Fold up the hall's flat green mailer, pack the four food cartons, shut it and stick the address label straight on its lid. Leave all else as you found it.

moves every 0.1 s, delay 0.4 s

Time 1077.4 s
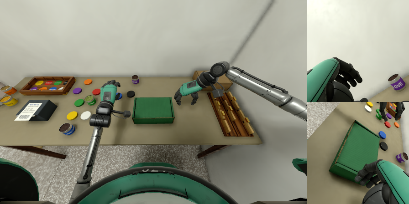C553 R546609332514599498402515514050t515514624i521579625m504579625r487580622l473582609e617558269 L453606350498565576502576435032t515476624i521430625m504429625r487429621l472427609e448603214 E500549

B490525498
B495512499
hold
hold
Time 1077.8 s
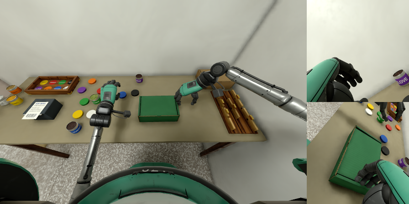C553 R547608332515599498402515513050t515514624i521579625m504579625r487580622l473582609e618558270 L453606350498565576503576435032t515476624i521430625m504429625r487429621l472427609e449603214 E500549

L503500501500499501500
hold
hold
hold
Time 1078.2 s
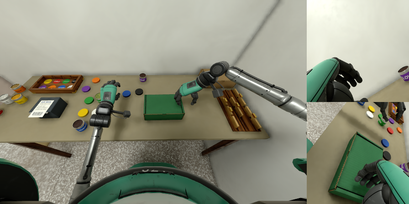C553 R546609332515599498402515513050t515514624i521579625m504579625r487580622l473582609e617558269 L453606350498565576502576435032t515476624i521430625m504429625r487429621l472427609e447603214 E500549

hold
hold
hold
L478500491
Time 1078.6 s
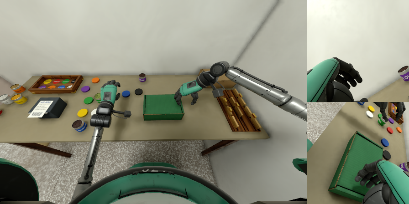C553 R547608332515599498402515513050t515514624i521579625m504579625r487580622l473582609e618558270 L453606350497564576503576436032t515476624i521430625m504429625r487429621l472427609e450603214 E500549

L457501482501500500500
L449502477
L449502478502500500500
L449501479
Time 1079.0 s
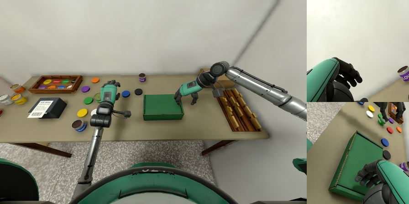C553 R546609332515599498402515513050t515514624i521579625m504579625r487580622l473582609e617558269 L449606348497565576503576435032t515476624i521430625m504429625r487429621l472427609e446603212 E500549

L450501479
L450501478501500500500
L449502478
L449502478501499500500
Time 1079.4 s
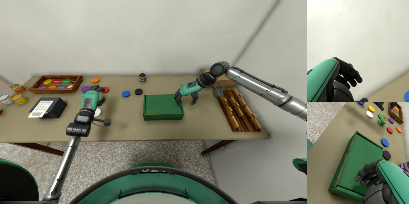C553 R546608332515599498402515513050t515514624i521579625m504579625r487580622l473582609e618558270 L428606338497563578502578437032t515476624i521430625m504429625r487429621l472427609e428596202 E500549

L450502479502499500500
L450502479
L450502479
L450502478501500500500
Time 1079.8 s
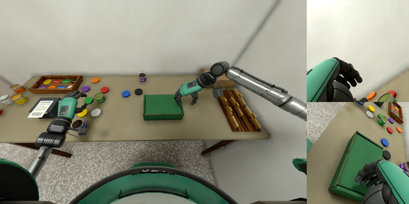C553 R546608332515599498402515513050t515514624i521579625m504579625r487580622l473582609e618558270 L404607327497561579503579439032t515476624i521430625m504429625r487429621l472427609e415585193 E500549

L450502478
L450502478501499501500
L450502479501499501500
L450502479501500500500
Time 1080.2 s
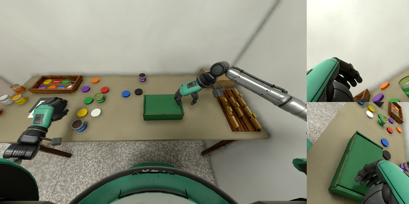C553 R546608332515599498402515513050t515514624i521579625m504579625r487580622l473582609e618558269 L383608318498560580503580440032t515476624i521430625m504429625r487429621l472427609e406574189 E500549

L450501479501500500500
L452503479501499500500
L456507481501499500500
L470522487
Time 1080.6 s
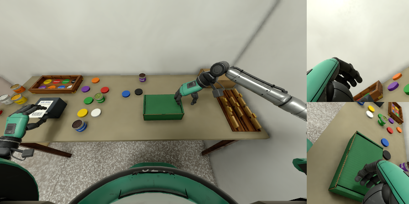C553 R546608332515599498402515513050t515514624i521579625m504579625r487580622l473582609e617558269 L364608309497559581502581441032t515476624i521430625m504429625r487429621l472427609e399566190 E500549

L485534493500500500500
L495526498
L499510500
hold
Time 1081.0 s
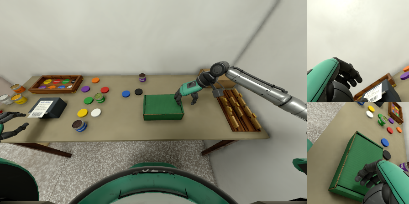C553 R546608332515599498402515513050t515514624i521579625m504579625r487580622l473582609e618558270 L346612301497557582502582443032t515476624i521430625m504429625r487429621l472427609e395565195 E500549

hold
L499502507
L497505515
L497505518500499500500
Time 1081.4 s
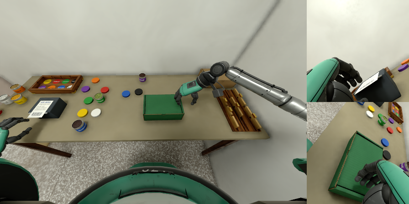C553 R546608332515599498402515513050t515514624i521579625m504579625r487580622l473582609e618558269 L345619301497557582503582443032t515476624i521430625m504429625r487429621l472427609e395568199 E500549

L498503516
L499501514
L500499514
L500499513
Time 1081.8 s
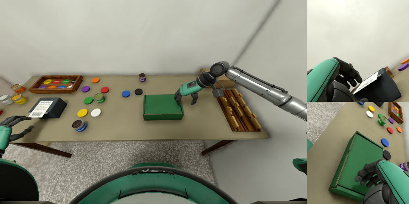C553 R546608332515599498402515513050t515514624i521579625m504579625r487580622l473582609e618558269 L344621306496557582503582443032t515476624i521430625m504429625r487429621l472427609e394570203 E500549

L500500512
L500500508
hold
hold
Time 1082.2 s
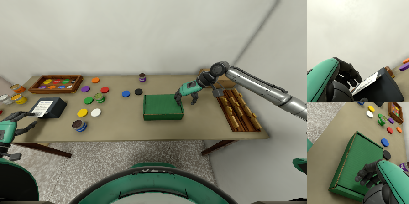C553 R546608332515599498402515513050t515514624i521579625m504579625r487580622l473582609e618558270 L344621312496557582503582443032t515476624i521430625m504429625r487429621l472427609e393572208 E500549

hold
hold
hold
L499500500
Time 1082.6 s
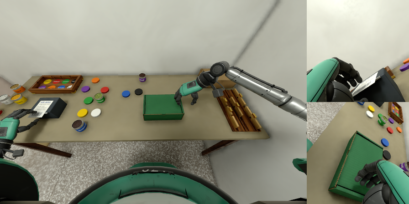C553 R546608332515599498402515513050t515514624i521579625m504579625r487580622l473582609e618558270 L344621314496557582503582443032t515476624i521430625m504429625r487429621l472427609e392572209 E500549

hold
L500500500
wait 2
Lt500496500i500504500m500505500r500505500l500505500
hold
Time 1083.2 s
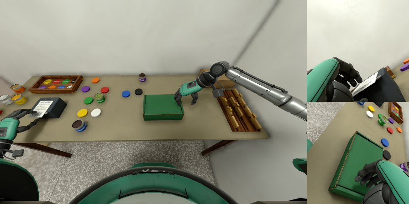C553 R546608332515599498402515513050t515514624i521579625m504579625r487580622l473582609e618558269 L343621314496557582503582443032t515476624i521430625m504429625r487429621l472427609e392572209 E500549

Lt500496500i500504500m500505500r500505500l500505500
Lt500497500i500504500m500505500r500505500l500505500
Lt500497500i500504500m500505500r500505500l500505500
Lt500497500i500504500m500505500r500505500l500505500
Lt500497500i500504500m500505500r500505500l500505500
Lt500496500i500504500m500505500r500505500l500505500
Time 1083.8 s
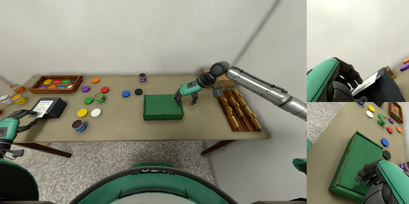C553 R546608332515599498402515513050t515514624i521579625m504579625r487580622l473582609e618558269 L343621314496557582503582443022t515472624i521434625m504435625r487435622l472433609e392572209 E500549

Li500505500m500505500r500505500l500505500
Lt499496500i500505500m500505500r500505500l500505500
Lt499496500i500505500m500500499r500505500l500505500
Lt500496500i500505500m500499499r500505500
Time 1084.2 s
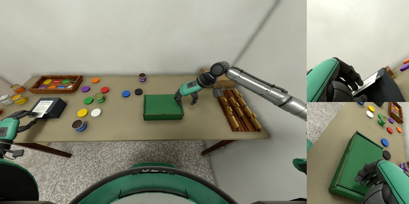C553 R546608332515599498402515513050t515514624i521579625m504579625r487580622l473582609e618558269 L343621314496557582503582443014t516469624i521439625m504441625r487441622l472439609e392572209 E500549

Lt500496500i500505500
Lt500496500i500500499r501501500
Lt500495500i500499499
Lt500497499i500504499r501502499l500502500
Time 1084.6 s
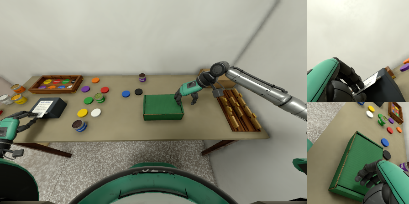C553 R546608332515599498402515513050t515514624i521579625m504579625r487580622l473582609e617558270 L343621314496557582503582443005t515464624i521444626m504444625r487447622l472445609e392572209 E500549

Lt501493497i500508498m500501499
Lm500501500
L500501500t501492497i499507498m500501500
hold
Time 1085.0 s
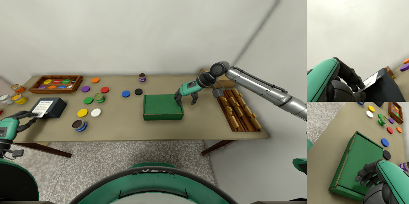C553 R546608332515599498402515513050t515514624i521579625m504579625r487580622l473582609e617558270 L343621314496557582503582443004t515462625i521444625m504443625r488447623l472447609e392572209 E500549

hold
L500494496t501491498m500501500
L500487492t501490497i500508497
L500483489t501491497i499509497r500503499
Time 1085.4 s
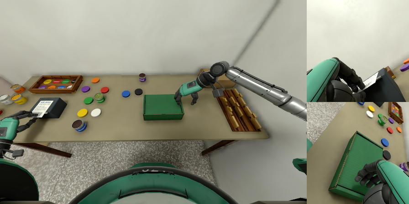C553 R546608332515599498402515513050t515514624i521579625m504579625r487580622l473582609e617558270 L343621314496557582503582443002t515462624i521446626m504444625r488448622l472448609e392572209 E500549

L500479487t501491497i499509497m500502499l501501500
L500476488t501490497i499509497m500503499r500502499
L501474489t502489496
L500470488
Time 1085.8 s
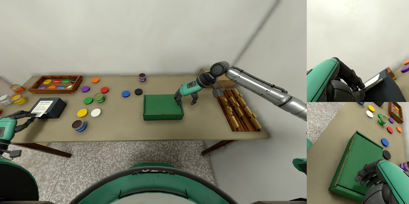C553 R546608332515599498402515513050t515514624i521579625m504579625r487580622l473582609e618558269 L344617311496558582503582443000t515459623i521448626m504444625r488449622l472448609e392569204 E500549

L503467488501501500500i499509497m501504499l500501500
L517474495501505499500m501504498e505491484
L533484503502509499500e507500489
L544492509502512498500e508508494
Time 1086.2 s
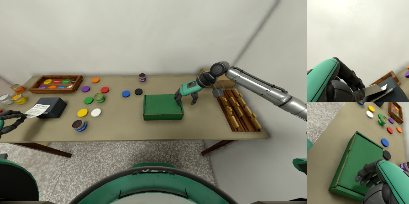C553 R546608332515599498402515513050t515514624i521579625m504579625r487580622l473582609e618558269 L344606306496558582503582442000t515458624i521449626m504444625r488451621l473449609e392562196 E500549

L550498511502514498500e506509498
L552500511502515498500
L552500510502516498500
L552500510502516498500
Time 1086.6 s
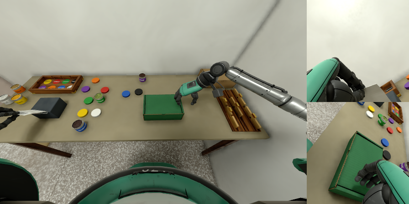C553 R546608332515599498402515513050t515514624i521579625m504579625r487580622l473582609e617558270 L354598306504556583499583444000t515459624i521449626m505446624r488451621l473450609e395561191 E500549

L552500511502515498500
L552500511502515498500
L552500511502515498500
L552500511502515498500
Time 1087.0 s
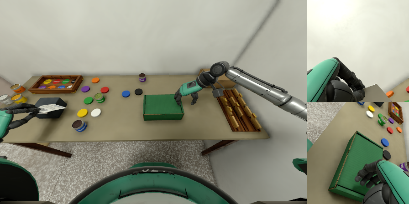C553 R546608332515599498402515513050t515514624i521579625m504579625r487580622l473582609e618558270 L376598310523554581489584447000t515459624i521449626m505446624r488451621l473450609e395562192 E500549

L552500511502515498500
L552500511502515498500
L552500511502515498500
L552500511502515498500
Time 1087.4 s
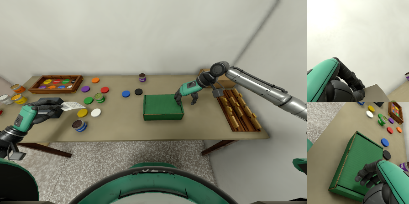C553 R546608332515599498402515513050t515514624i521579625m504579625r487580622l473582609e618558269 L400598315542550575480586453000t515459624i521449626m505446624r488451621l473450609e393564197 E500549

L552500511502514498500
L552500512502514498500
L552500512502515498500
L552499512502515498500
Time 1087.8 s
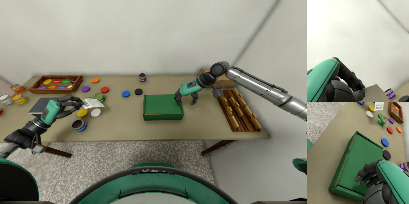C553 R546608332515599498402515513050t515514624i521579625m504579625r487580622l473582609e618558270 L423598320559547566473588461000t515459624i521449626m505446624r488451621l473450609e389566207 E500549

L552500512502515499500
L552500512502514499500
L552500512501514498500
L554500512501515498500
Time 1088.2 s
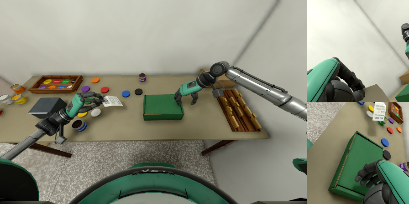C553 R546608332515599498402515513050t515514624i521579625m504579625r487580622l473582609e618558270 L446598325574543553469590471000t515459624i521449626m505446624r488451621l473450609e389572221 E500549

L554500513502515498500
L554499513502514498500
R501500501500499500500 L554499513502514498500
R504501507500496501500 L554499512502515499500
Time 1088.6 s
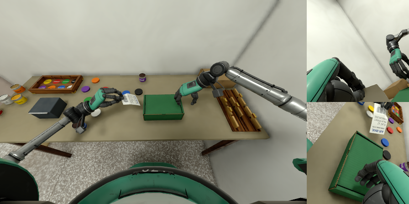C553 R546608332515599498402515513050t515514624i521579625m504579625r487580622l473582609e618558270 L469598330584539536466592480000t515459624i521449626m505446624r488451621l473450609e396580237 E500549

R507502514500492501500 L552502512502514499500
R509502519500490501500 L541513510501511499500
R508502518500491501500 L528522507501507499500
R505501510500494500500 L514517503501503500500
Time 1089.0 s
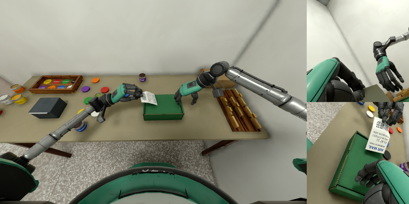C553 R547609333515599499402515512050t515514624i521579625m504579625r487580622l473582609e617559270 L492598335592536518465593491000t515459624i521449626m505446624r488451621l473450609e409586256 E500549

R502500503 L504506500
hold
L499499499500500500500
hold
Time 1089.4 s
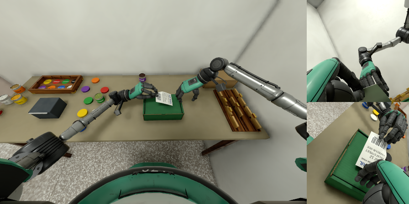C553 R550610340514599500401514499050t515514624i521579625m504579625r487580622l473582609e613560274 L508604338594534505466594498000t515459624i521449626m505446624r488451621l473450609e422588267 E500549

hold
L500500500
hold
R499499500
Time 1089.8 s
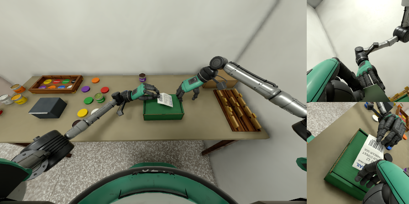C553 R550610340514599500401514498050t515514624i521579625m504579625r487580622l473582609e613560275 L508604339594534505466594498000t515459624i521449626m505446624r488451621l473450609e423588267 E500549

R499499500
hold
hold
R495502500 L501506501500501502500
R490504500 L501512502500503504500
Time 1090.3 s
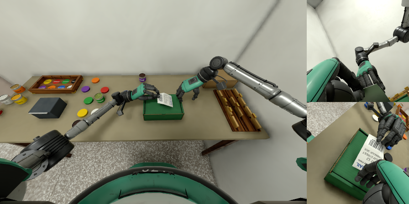C553 R550610340514599500401514498050t515514624i521579625m504579625r487580622l473582609e613560275 L508604338594534505466594498000t515459624i521449626m505446624r488451621l473450609e422588267 E500549

R489504500 L500512502500502504500
R490503500 L498510501500501503500
R490502499 L496509500500500503500
R490502499 L496508499500500503500
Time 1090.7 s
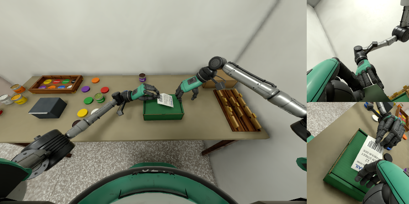C553 R547611340514599500401514498050t515514624i521579625m504579625r487580622l473582609e612560275 L508608339593537503463593499000t515459624i521449626m505446624r488451621l473450609e424588269 E500549

R490502499 L496508499500500503500
R490503499 L497507500500500504500
R491503499 L498506500500500504500
R491503500 L498505500500500504500
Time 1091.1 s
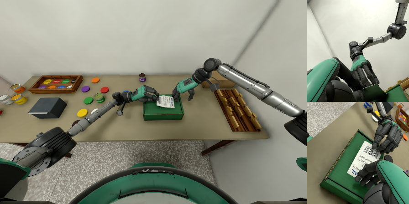C553 R543612340514599500401514498050t515514624i521579625m504579625r487580622l473582609e610562277 L507612339591541502459591499000t515459624i521449626m505446624r488451621l473450609e424587269 E500549

R490502500 L498505500500500504500
R491503500 L499505500500500504500
R493505499 L499504499500500503500t503489496
R494507499 L499502500500500502500
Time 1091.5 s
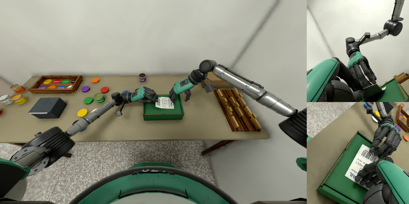C553 R540613340514599500401514498050t515514624i521579625m504579625r487580622l473582609e608563278 L506614339589546502454589499000t515459624i521449626m505446624r488451621l473450609e423587269 E500549

R496508500 L500501500
R498508500
R499505500
hold
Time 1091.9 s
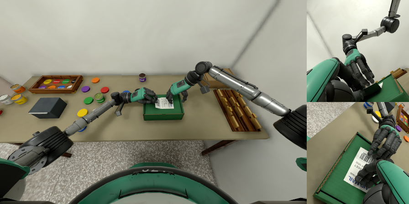C553 R536616340514599500401514498050t515514624i521579625m504579625r487580622l473582609e606564279 L505616339587550502450587499000t515459624i521449626m505446624r488450621l473450609e422586270 E500549

Rm500502501 Lr501503499
R501501499
Rm499502501
R501502499m499503501
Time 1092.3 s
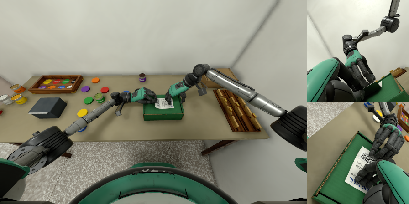C553 R535617340514599501401514498049t515514624i521579625m504578624r487580622l473582609e606565279 L505616339587550502450587499000t515459624i521449626m505447624r487449622l473450609e422586270 E500549

R501503500
R501504500
Rm500503502 Lm499500500r500504498
R501504500m500504502
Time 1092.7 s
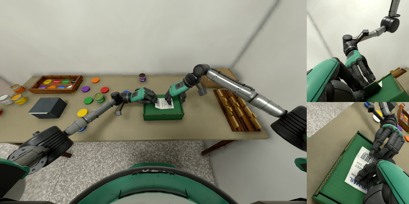C553 R535617340514599501401514498049t515514624i521579625m504578625r487580622l473582609e606565279 L505616339587550502450587499000t515460624i521449626m505447624r488449622l473450609e422586270 E500549

hold
Ri500501500
Rm500505502 Lt501489497m501500500
hold
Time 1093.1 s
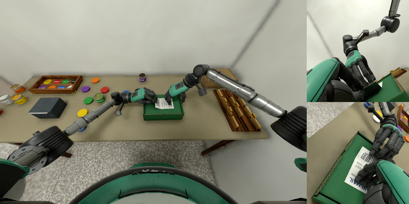C553 R535617340513599501401513498049t515514624i521579625m504578625r487580622l473582609e606565279 L505616339587550502450587499000t515460624i521449626m504447624r487449622l473450609e422586270 E500549

Rm500506502
Ri501502501
R497505499m499507503
R492505499
R489506499
